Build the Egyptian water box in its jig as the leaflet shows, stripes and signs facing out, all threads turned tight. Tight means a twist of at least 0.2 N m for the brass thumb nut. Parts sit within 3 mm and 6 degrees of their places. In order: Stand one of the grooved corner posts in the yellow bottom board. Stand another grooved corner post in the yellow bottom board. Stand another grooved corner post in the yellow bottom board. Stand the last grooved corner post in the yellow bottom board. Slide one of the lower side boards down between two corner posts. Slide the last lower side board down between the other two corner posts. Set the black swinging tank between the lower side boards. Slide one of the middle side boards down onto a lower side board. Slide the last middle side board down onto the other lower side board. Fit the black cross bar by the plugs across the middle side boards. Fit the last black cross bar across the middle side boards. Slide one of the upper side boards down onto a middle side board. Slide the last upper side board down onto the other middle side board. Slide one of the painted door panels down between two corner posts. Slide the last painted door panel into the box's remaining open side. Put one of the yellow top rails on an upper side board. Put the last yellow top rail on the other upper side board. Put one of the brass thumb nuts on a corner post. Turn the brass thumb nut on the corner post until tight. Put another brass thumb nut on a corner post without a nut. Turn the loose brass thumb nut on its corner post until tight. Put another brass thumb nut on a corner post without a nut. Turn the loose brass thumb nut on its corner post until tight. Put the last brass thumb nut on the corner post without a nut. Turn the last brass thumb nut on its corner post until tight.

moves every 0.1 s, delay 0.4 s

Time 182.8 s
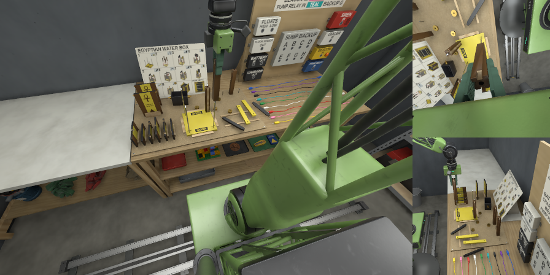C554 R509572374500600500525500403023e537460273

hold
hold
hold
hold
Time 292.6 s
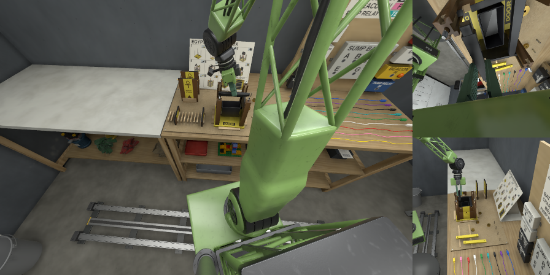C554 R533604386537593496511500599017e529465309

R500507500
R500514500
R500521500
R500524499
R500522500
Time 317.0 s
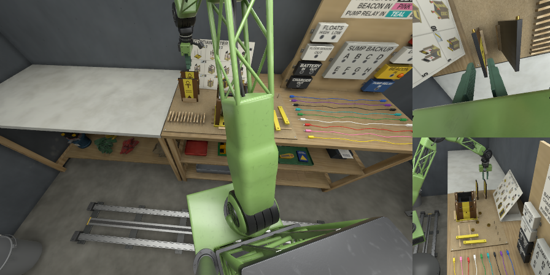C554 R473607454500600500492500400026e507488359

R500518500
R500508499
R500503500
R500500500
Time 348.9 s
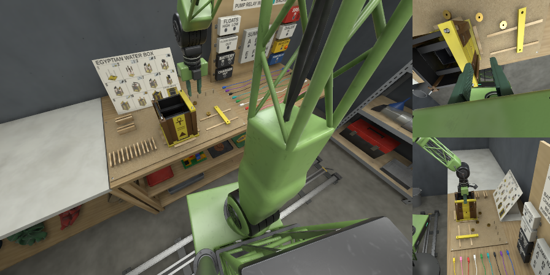C554 R489603385499600499590501545036e524464305

R538529517
R535532516
R531538514
R523541510
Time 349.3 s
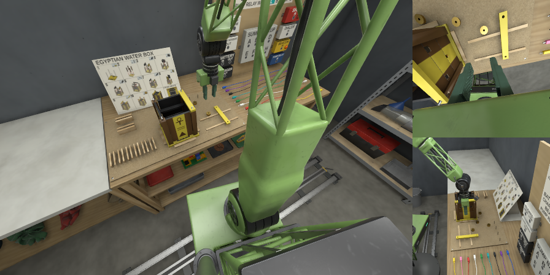C554 R507614392499600500590501544036e526467316

R515542506
R508537503
R504526502
R501514500
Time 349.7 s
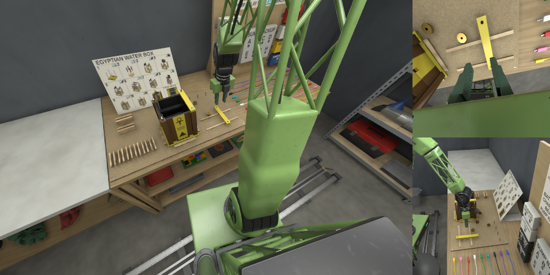C554 R520630398500600500590501544036e529472332

R500506500
hold
hold
hold
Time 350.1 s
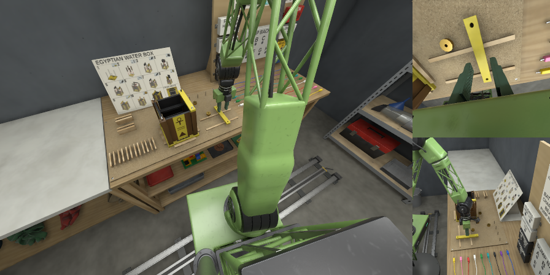C554 R522642399500600500590500544036e529477344

hold
R500504500
R500509500
R500515500
R500517499
R500515500
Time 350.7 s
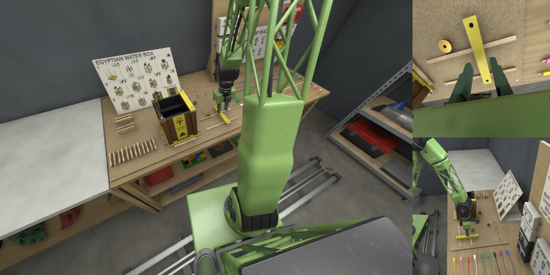C554 R522642399500600500590500544036e528477345

R500510500
R500505500
hold
R500500499
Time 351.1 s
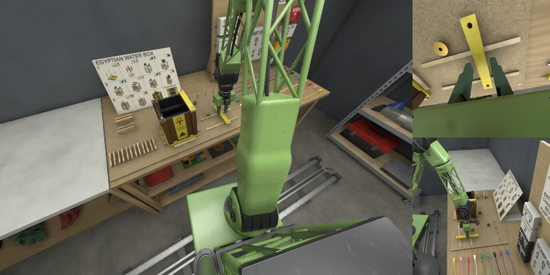C554 R522649399500600500590500544036e528481352

R500500500500500500476
hold
R500500500
hold
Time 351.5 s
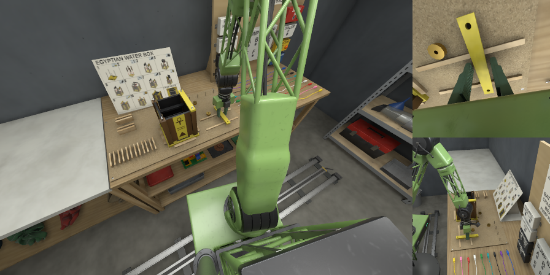C554 R522651399500600500590500544036e528481353

hold
hold
hold
hold
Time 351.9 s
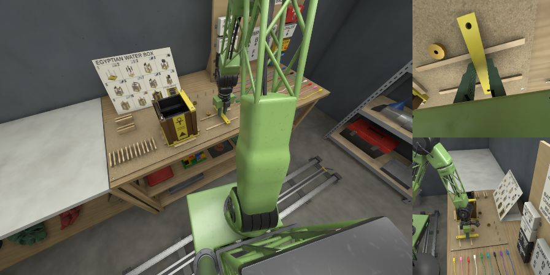C554 R522651399500600500590500544023e528481353

R500492500
R500482500
R500468500
R500458500
R500450499
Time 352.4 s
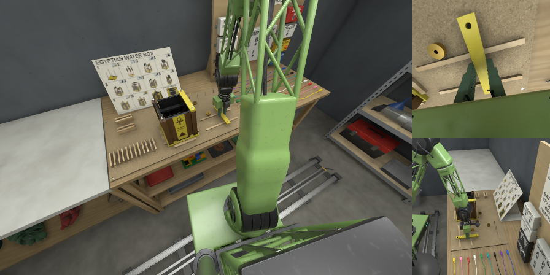C554 R522650399500600500590500544023e528481352

R500447500
R500447500
R500447500
R500449500
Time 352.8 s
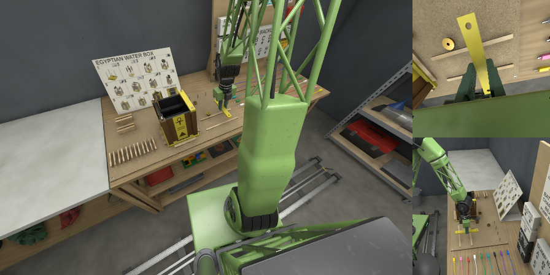C554 R522632399500600501590500544023e530473335

R500453500
R500465500
R500478501
R500490501
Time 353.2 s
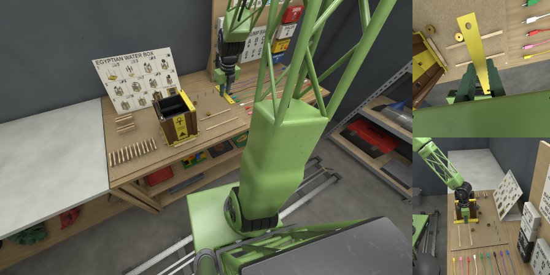C554 R522609399500600501590500544023e532466315

hold
R500500500
hold
B500500501
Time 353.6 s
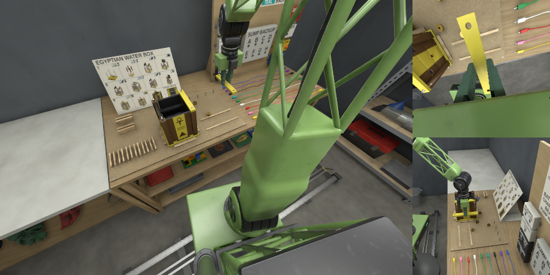C554 R522598399500600500590500544023e533464308

B500500510
B500500527
B500500544
B500500556
B500500562
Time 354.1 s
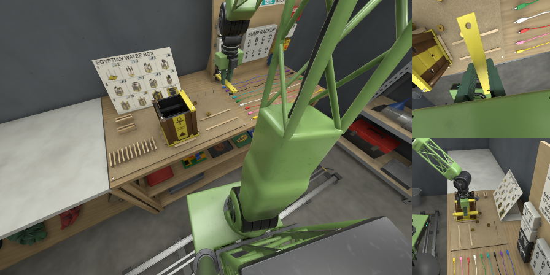C554 R522598399500600500590500544023e533464308

B500500560
B500500551
B500500537
B500500519
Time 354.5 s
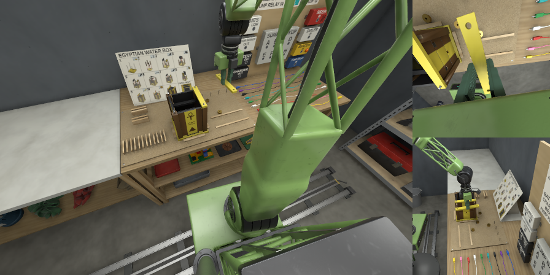C554 R522598399500600500590500544023e533464308

hold
hold
hold
hold
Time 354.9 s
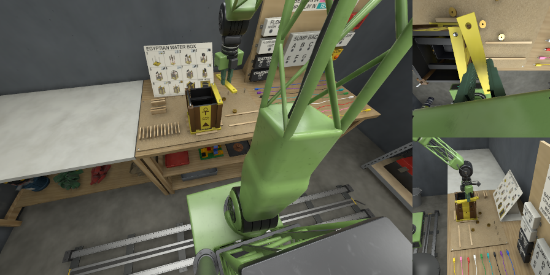C554 R522598399500600500590500544023e533464308

R493499498500501500500
R484498495500503500500
R472496491500505500500
R462495489500507500500
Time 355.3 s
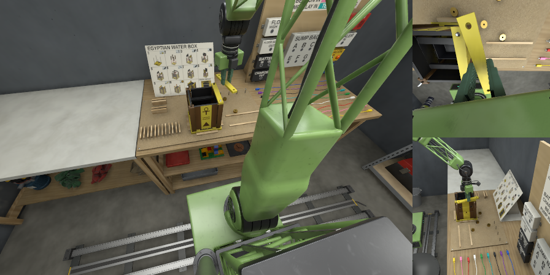C554 R522598399500600500590500544023e533464308

R454494487500508500500
R451494486500508501500
R451493485500508501500
R451494485500509501500
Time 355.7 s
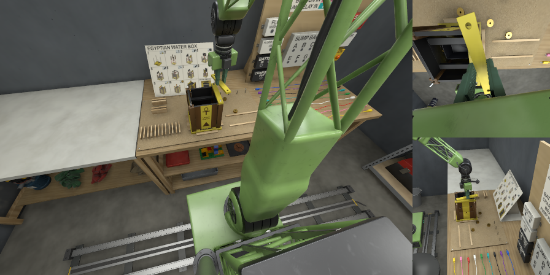C554 R511597395501600500593499537023e530464305

R454500487499508501500
R462507489499506501500
R477513494500504501500
R490514497500502501500
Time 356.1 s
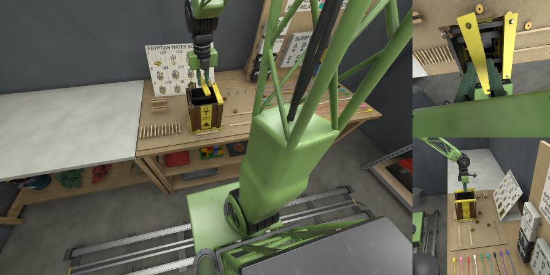C554 R490594389501600501597499525023e525464302

R498510500
R500504500
hold
hold
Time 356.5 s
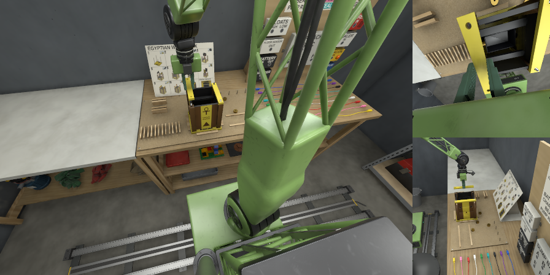C554 R479599386500600500598500519023e520464305

hold
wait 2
R500504500
R500509500
R500510500
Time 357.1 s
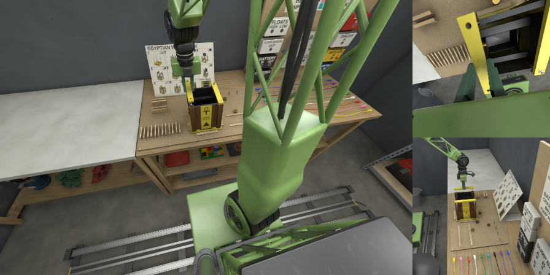C554 R479600386500600500598500519023e520465305

R500508500
R500509500
R500511500
R500510500
R500508500
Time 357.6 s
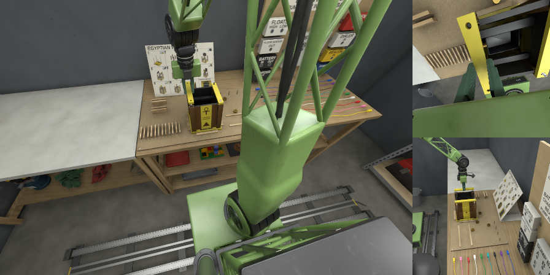C554 R479603386500600500598500519023e519465308

hold
R500501500
hold
hold
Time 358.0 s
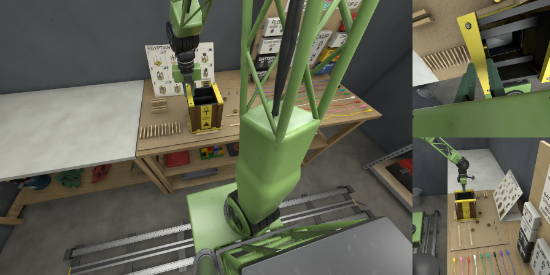C554 R479607386500600500598500519023e518466310

hold
R500500500500500500513
hold
hold
hold
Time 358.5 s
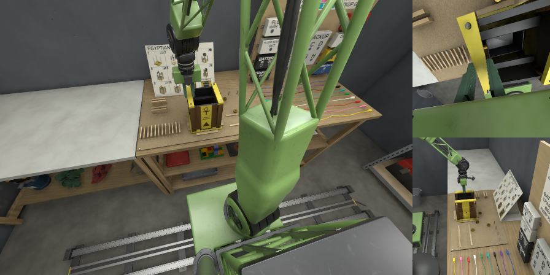C554 R479608386500600500598500519023e517466311

R500499500
R500493500
R501484500500499500500
R505473503501494500500
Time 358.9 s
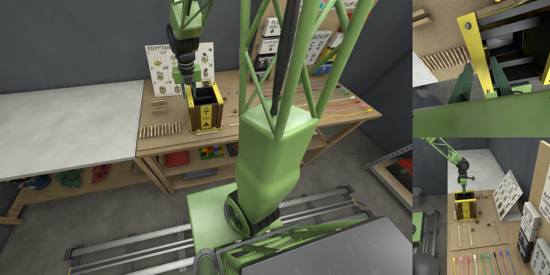C554 R479608386500600500598500519036e517466311

R510467507502487500503
R515477511502479501500
R519493514503474501500
R521503517503471501500
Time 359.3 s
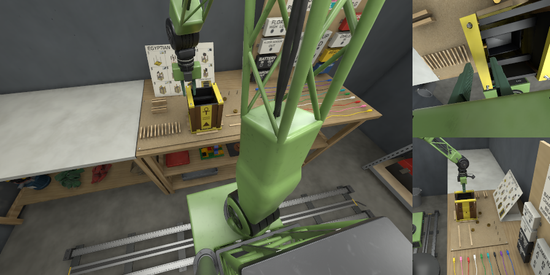C554 R479601387500600501597500522036e520465306

R522503515503470502500
R521504515503471502500
R520504515502472502500
R519504515502472502500
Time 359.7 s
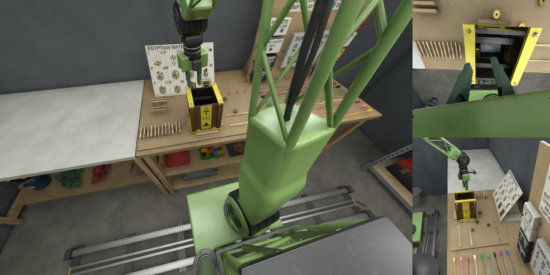C554 R486595391498600504586500551039e524464303

R520504514502472503500
R520503513502472503500
R520503514502471503500
R520504514501471503500
